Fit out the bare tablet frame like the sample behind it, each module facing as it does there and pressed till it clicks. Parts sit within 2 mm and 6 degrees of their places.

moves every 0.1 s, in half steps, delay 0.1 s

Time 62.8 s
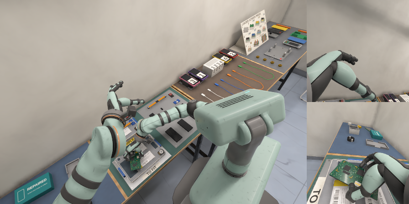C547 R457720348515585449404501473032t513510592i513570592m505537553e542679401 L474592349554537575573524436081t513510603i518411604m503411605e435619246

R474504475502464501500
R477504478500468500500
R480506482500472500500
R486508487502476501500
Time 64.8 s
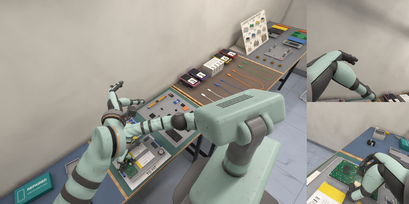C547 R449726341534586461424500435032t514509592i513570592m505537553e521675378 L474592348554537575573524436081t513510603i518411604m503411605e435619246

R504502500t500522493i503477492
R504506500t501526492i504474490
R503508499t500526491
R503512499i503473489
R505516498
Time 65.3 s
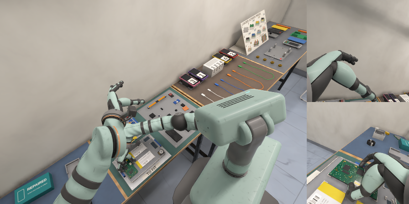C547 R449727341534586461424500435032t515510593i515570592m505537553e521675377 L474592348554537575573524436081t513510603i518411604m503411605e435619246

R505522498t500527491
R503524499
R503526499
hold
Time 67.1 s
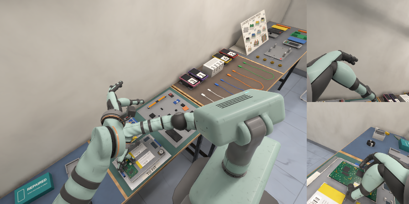C547 R449725341534586461424501435034t514509595i512572594m505537553e521675378 L473592348554537575573524436081t513510603i518411604m503411605e435619246

R531462552508524502500t499497500m500499506
R544468576508530502500t499497501m500499506
R550480590510532502500t499497501m500500505
R552490595510534502500m500500504
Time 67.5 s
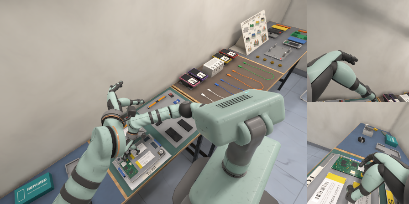C547 R455719354525589462413503451037t513506596i512575597m505536559e533674396 L474592349555537575573524436081t513510603i518411604m503411605e435619246

R551494595508536502500
R551496595506536501500
R551498595506536501500
R550498596505536503500
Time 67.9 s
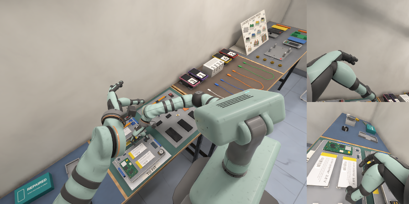C547 R466718376513592462403504477039t512505597i513575597m505536562e552672411 L474592349555537575573524436081t513510603i518411604m503411605e435619245

R550498596505536503500
R551498595504536502500
R551498595502536501500
R551498595501536503500
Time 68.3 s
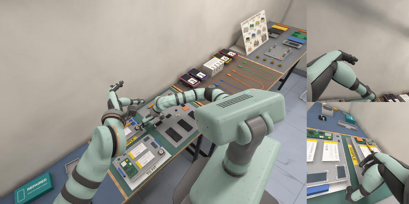C547 R477718400499593463400502509039t512504597i513575597m505536562e574668419 L474592349555537575573524435081t513510603i518411604m503411605e435619246

R551500595501538503500
R549502594499538502500
R548506591498536504500
R543514582498532504500
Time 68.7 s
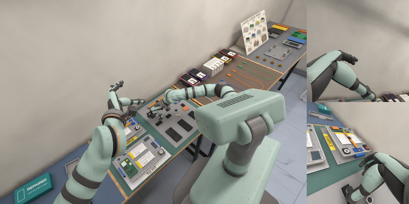C547 R488719421487592464407500536039t512504597i513575597m505536562e587665421 L474592349554537575573524435081t513510603i518411604m503411605e435619246

R536520570499528502500
R525526549497522501500
R519530531497518501500
R509524513499512502500
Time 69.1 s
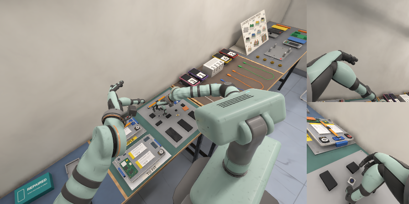C547 R493724433480592465414500551039t512504597i513575597m505536562e592666420 L474592349554537575573524436081t513510603i518411604m503411605e435619246

R504516502e496504498
R501506498500502500500
hold
hold
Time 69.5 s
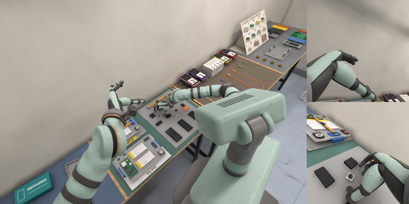C547 R494728434478591466416500555039t512504597i513575597m505536562e592667420 L474592349554537575573524436081t513510603i518411604m503411605e435619246

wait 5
R499498497t500504495i500494495
Rt501511494i501488495
Rt501511494i501488495
R502498496t501510497i501490498
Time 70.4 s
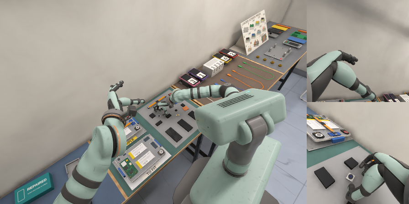C547 R493728434478591466416500555028t513511592i513566593m505536562e592668420 L474592349554537575573524436081t513510603i518411604m503411605e435619246

Rt500502499i501496499
Rt500507498i501490497m500500498
R501496498t500501500i500498500m500501500
Rt501501500i500500501
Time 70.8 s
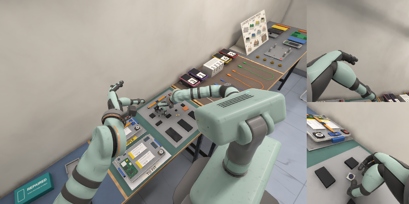C547 R493728434478591466416500555014t513520590i515556590m505536561e592668420 L474592349554537575573524436081t513510603i518411604m503411605e435619246

Rt501500500i500500501m500500501
Rt501508498i502491497m500500499
R501498498t500501500i500501500m500500501
R499500497
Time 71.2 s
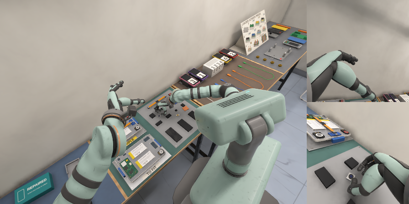C547 R493728434478591466416500555009t514523589i515553590m505537561e592668420 L474592349554537575573524436081t513510603i518411604m503411605e435619246

R500502496m500500501
R500502496
R498504495
R498504495
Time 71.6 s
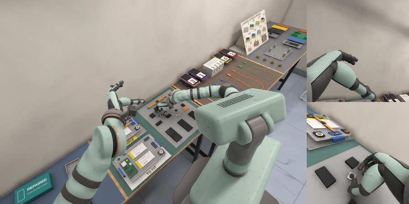C547 R493729433478591466416500555015t514520590i514558591m505537563e591669419 L474592349554537575573524436081t513510603i518411604m503411605e435619246

R498504495
R498504495
R500504496
R500504496
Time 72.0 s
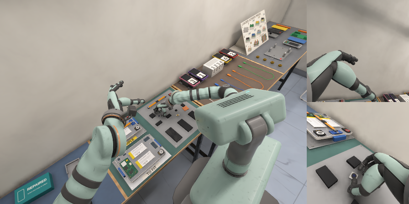C547 R492731433478591466416500555015t514520590i514559591m505537562e591669419 L474592349554537575573524436081t513510603i518411604m503411605e435619246

R498506495
R498506495
R500502496
R502500496
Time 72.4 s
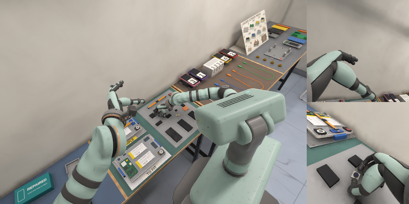C547 R492733432478591466416500555015t514520590i514559591m505537562e590671419 L474592349554537575573524436081t513510603i518411604m503411605e435619246

hold
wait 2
Rt500505500i500495500
hold
hold
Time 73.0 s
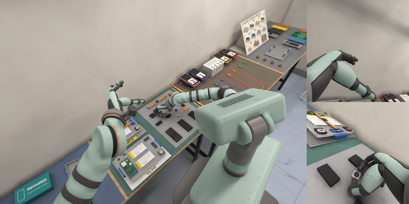C547 R492733432478591466416500555012t514522590i514556591m505537562e590671419 L474592349554537575573524436081t513510603i518411604m503411605e435619246

Ri501495500
Ri501495500
Rt501502500
Rt500499500i500500499
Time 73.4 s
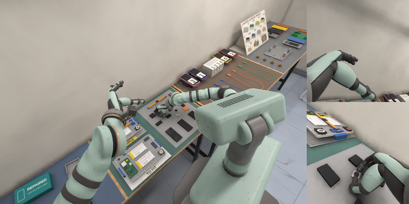C547 R492733432478591466416500555007t514525590i515552592m505537562e590671419 L474592349554537575573524436081t513510603i518411604m503411605e435619246

Rt500502499i500498499m500500499
Ri500498498m500500497
Rt500504499i500496499
Rm500500497
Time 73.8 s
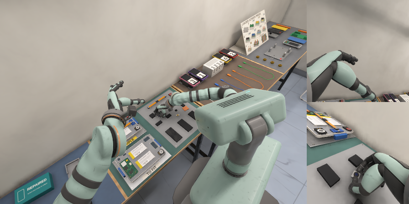C547 R492733432478591466416500555007t514525590i515551591m505537561e590671419 L474592349554537575573524436081t513510603i518411604m503411605e435619246

Rt501504498i501495498m500500497
Rt501505498
R501494498t501506498i501494498m500500497
R501486498
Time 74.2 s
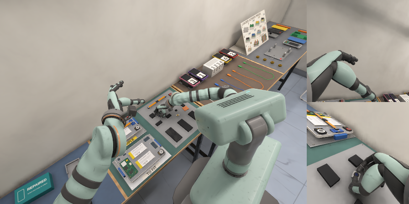C547 R492733432478591466416500555007t515525590i515551592m505537558e590671419 L474592349554537575573524436081t513510603i518411604m503411605e435619246

R496472494t500504499i501496499m500500497
R490456484502502501500t500503498m500501498
R478452467502506501500m500501499
R463456447500508500500t500504498
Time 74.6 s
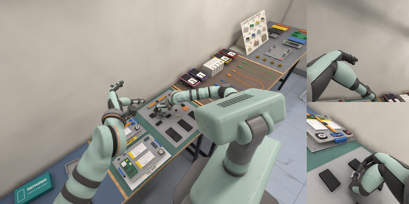C547 R491727431477591466417500555007t515525591i515551592m505537555e590668419 L474592349554537575573524436081t513510603i518411604m503411605e435619246

R447464429498508499500m500500501
R439474418500508500500i500496497
R437482413500508500500t500505498i500495497m500500499
R435488412500508500500t500506498i501494497
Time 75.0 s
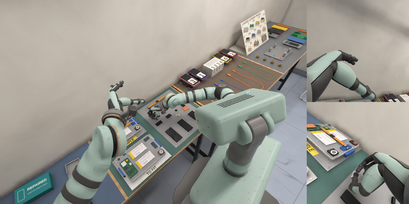C547 R478720414475592468421500561007t515525591i515551592m505537555e580672418 L474592349554537575573524436081t513510603i518411604m503411605e435619246

R436492410499508502500t500507497
R436496410499508502500i501493497m500500499
R435498412500510500500
R437496413502510501500i501494497
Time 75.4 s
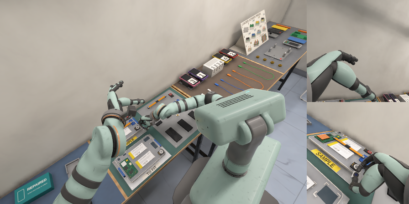C547 R465719397473591469424500565007t514525591i515551592m505538554e568678413 L474592349554537575573524436081t513510603i518411604m503411605e435619246

R437496413502508501500t500504498i501496498
R437496413500508500500t500503498m500500501e415514447
R438498411500508500500e417508441
R439498414500510500500t500504498e421506434
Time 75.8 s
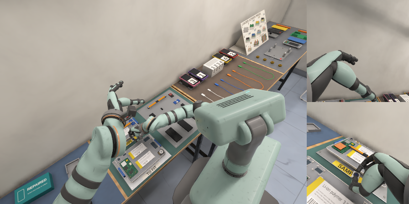C547 R449719376472592471429500571007t514525591i515551592m505538554e545684399 L474592349554537575573524436081t513510603i518411604m503411605e435619246

R443500420499510502500t501505498i501495497e428502433
R449504430501508503500t501506498i501494497m500500499
R458508443502506501500t501507497i501493497
R469514457500504500500
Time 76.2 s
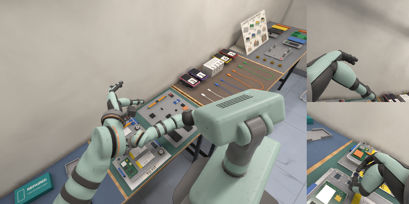C547 R437720360470591473434500575007t515525591i515551592m505538554e534684388 L474592348554537575573524436081t513510603i518411604m503411605e435619246

R482516472
R494514489i501493496
R501510498499502502500t500505497i501495497
Rt500503498i501497498
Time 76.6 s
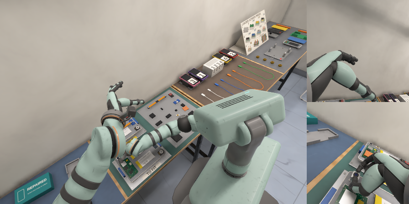C547 R432724353469592474435500576007t515525591i515551592m505538553e529685380 L474592348554537575573524436081t513510603i518411604m503411605e435619246

Rm500500501
Rm500500502
hold
hold
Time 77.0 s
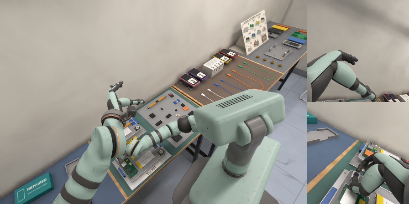C547 R432725353469591474436500577007t515525590i516551592m505538554e529685380 L474592348554537575573524436081t513510603i518411604m503411605e435619246

hold
R505496503
hold
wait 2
R502500501497504501500
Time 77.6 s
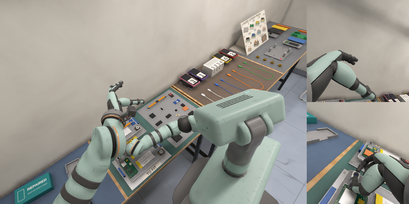C547 R432725354469591474436500577007t515525590i516551592m505538555e529685380 L474592348554537575573524436081t513510603i518411604m503411605e435619246

R504504502496508500500
R504504500496508500500
R504502500496506500500
R504502502
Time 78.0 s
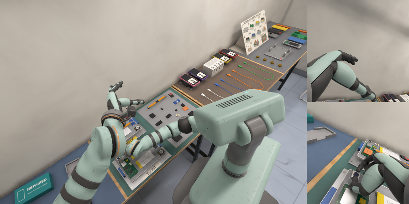C547 R433726354467590473440502580007t515525590i516551592m505538555e529686379 L474592348554537575573524436081t513510603i518411604m503411605e435619246

R504502502
R502500501499500502500
R503500499
hold
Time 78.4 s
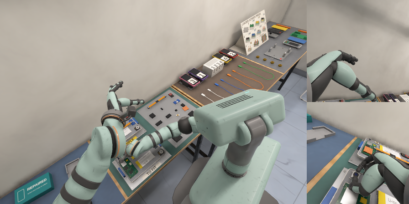C547 R432727354467590472440503580007t515525590i516551592m505538555e530686379 L474592348554537575573524436081t513510603i518411604m503411605e435619246

Rt500503499
Rt500504498i500495498
Rt500505498m500500499
Rt500507497i501492497
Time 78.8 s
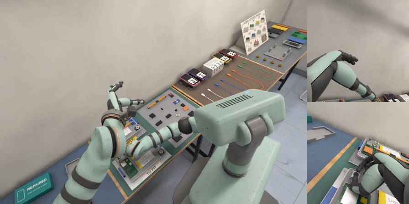C547 R433727354467590472440503580007t515525590i516551591m505538555e530687379 L474592348554537575573524436081t513510603i518411604m503411605e435619246

R504500502t501514493i502486492
R504504502t502522487i504480486
R503506499t503523486i503479485
R503508499m500500499
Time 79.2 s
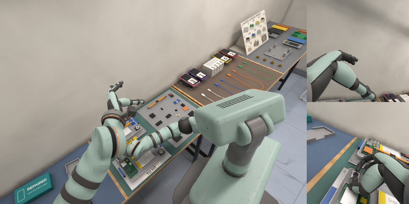C547 R433727354466590472440503580007t515525590i518551592m505538554e530687379 L474592348554537575573524436081t513510603i518411604m503411605e435619246

R502514501t503524486i503478484
R504518502
R504522502
R504528502
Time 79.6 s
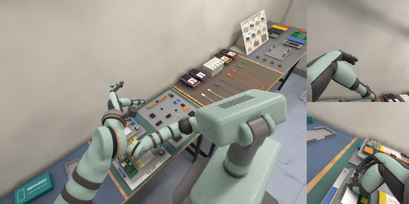C547 R432727354466590472440503580007t514525590i516551592m505538553e530686379 L474592348554537575573524436081t513510603i518411604m503411605e435620246

R504528502
hold
R504520502
R504512502e499498502
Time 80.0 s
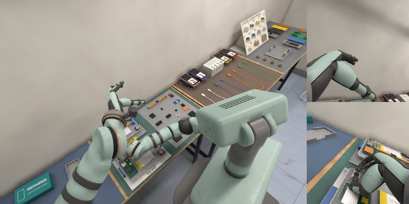C547 R432727354466590472440502580007t515525590i516552591m505538553e530687378 L474592348554537575573524436081t513510603i518411604m503411605e435620246

R504506502
R504500502
hold
hold
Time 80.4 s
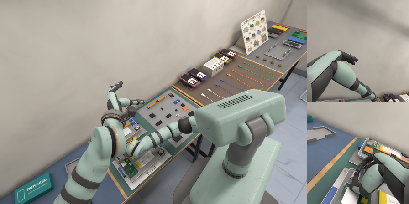C547 R432727354467590472440503580007t514525591i516551592m505538553e529686379 L473592349555537575573524436081t513510603i518411604m503411605e435620246

R504500502t503519490i503482489
R504498502t501507497i501493497
Rt500499500i500501500
R504496500t500498500
R504486500500502500500t500498500i500503500
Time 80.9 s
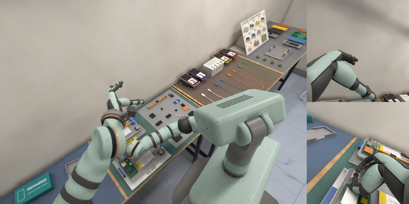C547 R432727354467590472440503580008t514524591i516551592m505538553e529686379 L474592348554537575573524436081t513510603i518411604m503411605e435619246

R507474503502504501500t500497500i500503500
R520464518504512500500t500493500i499508500m500499504
R538460538507520499500t499489501i498513500m500499506
R555470557509526500500t498486502i497516501m500499506e530516525
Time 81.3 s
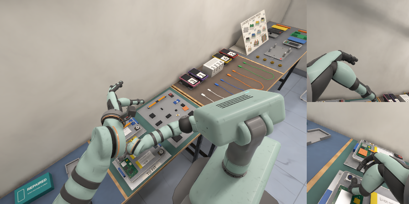C547 R435721357465591476446501584015t514520591i515557592m505537555e530686380 L474592348555537575573524436081t513510603i518411604m503411605e435619246

R566482571511532501500t499487504i498514504m500500505e540524528
R571490575511534501500e547530522
R572494576511534501500t500496502m500500502e551532518
R572498576510534502500m500500502e552530516
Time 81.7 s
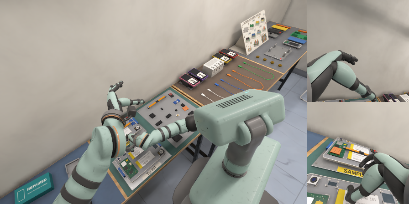C547 R449718373461592491466495594037t513506595i513573596m505536561e539692386 L474592349555537575573524436081t513510603i518411604m503411605e435620246

R572500578510532502500m500500501e555528515
R572500578507532503500e554524512
R572498578505534504500e554522512
R573500579505534504500e552520511
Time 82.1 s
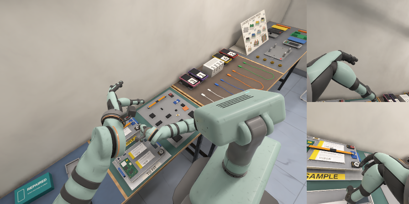C547 R464718390458590506490489599037t513505595i513573596m505536562e552698389 L474592348555537575573524436081t513510603i518411604m503411605e435619246

R572500578505532504500e553526501
R572500578503532504500e551526491
R572500578501532503500
R572498578501530503500e543516494
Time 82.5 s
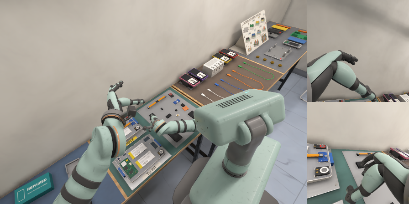C547 R479718408458589518515487598037t513505595i513573596m505536562e564703390 L474592349554537575573524436081t513510603i518411604m503411605e435620246

R572498578498530504500e540518490
R572500578496532503500e535510496
R569500579496530503500
R569498579496530503500
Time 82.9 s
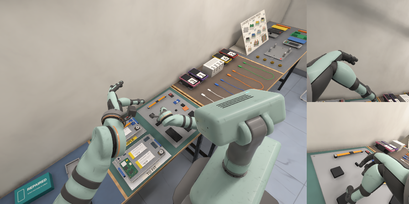C547 R496718428461588526539491592037t513505595i513573596m505536562e575706389 L474592349554537575573524436081t513510603i518411604m503411605e435619246

R570498577496530500500e524496511
R570498577496530500500e515498505
R569498579495530502500e507502499
R568502576493530501500e506496505
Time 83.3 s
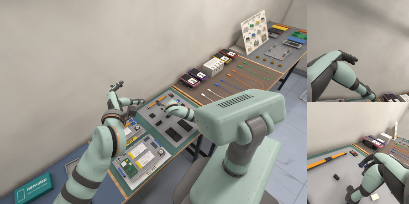C547 R512718445466589530559495581037t513505595i513573596m505536562e579706390 L474592349554537575573524436081t513510603i518411604m503411605e435620246

R565508573494528499500e508490517
R558512565496526498500e507488519
R550518554496524500500e506488516
R535524539496518500500
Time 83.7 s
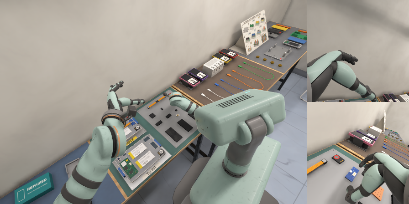C547 R523721459472591532572498569037t513505595i513573596m505536562e581705393 L474592349554537575573524436081t513510603i518411604m503411605e435620246

R523528522498514499500
R513522510
R504514502500504500500
R501506498
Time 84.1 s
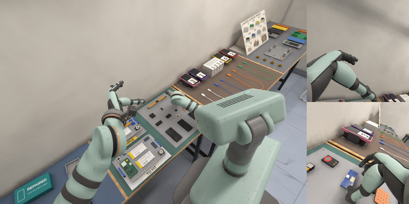C547 R528727464475591532578499562037t513505595i513573596m505536562e581703394 L474592349554537575573524436081t513510603i518411604m503411605e435619246

hold
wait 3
R499496497
hold
hold
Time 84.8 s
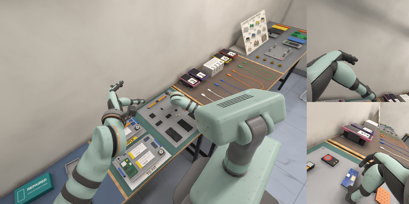C547 R527728463475591532578499562037t513505595i513573596m505536562e581704394 L474592349554537575573524436081t513510603i518411604m503411605e435619246

hold
R501502498
R497506501
R496508503
R496510505
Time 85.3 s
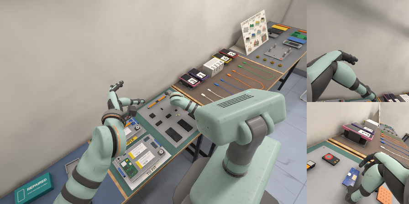C547 R527729464475591532578499562037t513505595i513573596m505536562e581704394 L474592349554537575573524436081t513510603i518411604m503411605e435619246

R496510503
R497508501
R499506502
R499504502
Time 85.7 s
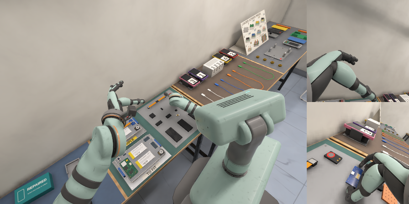C547 R526732465475591532578499562037t513505595i513573596m505536562e580703395 L474592349554537575573524436081t513510603i518411604m503411605e435619246

R500502500
hold
hold
Rt500502498i500498497
Rt500505496i500495495
